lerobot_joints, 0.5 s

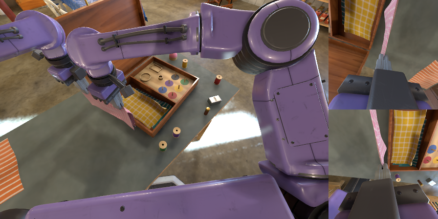R joints 125 -3 74 84 -25 -94 50, 403 117 198, 0 0 -100, 83 -55 0, 2. L joints 136 50 52 104 -32 -101 -49, 486 242 199, 0 0 -100, -83 55 0, 2. Torso joints 681. Base. Camera 120 -9 583, 53 -6 -84, -12 -99 0
{"right_j1.pos": 124.8, "right_j2.pos": -2.9, "right_j3.pos": 74.0, "right_j4.pos": 84.1, "right_j5.pos": -24.7, "right_j6.pos": -94.0, "right_j7.pos": 50.0, "right_grip.pos": 2, "left_j1.pos": 136.1, "left_j2.pos": 49.8, "left_j3.pos": 51.9, "left_j4.pos": 104.4, "left_j5.pos": -31.7, "left_j6.pos": -100.6, "left_j7.pos": -49.1, "left_grip.pos": 2, "t1.pos": 680.6, "forward.pos": 0.0, "left.pos": 0.0, "turn_left.pos": 0.0}

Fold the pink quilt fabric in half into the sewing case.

{"right_j1.pos": 125.0, "right_j2.pos": -3.2, "right_j3.pos": 74.1, "right_j4.pos": 83.9, "right_j5.pos": -24.5, "right_j6.pos": -94.2, "right_j7.pos": 50.1, "right_grip.pos": 3, "left_j1.pos": 136.3, "left_j2.pos": 50.2, "left_j3.pos": 51.8, "left_j4.pos": 104.6, "left_j5.pos": -31.7, "left_j6.pos": -100.7, "left_j7.pos": -49.1, "left_grip.pos": 3, "t1.pos": 680.6, "forward.pos": 0.0, "left.pos": 0.0, "turn_left.pos": -7.3}
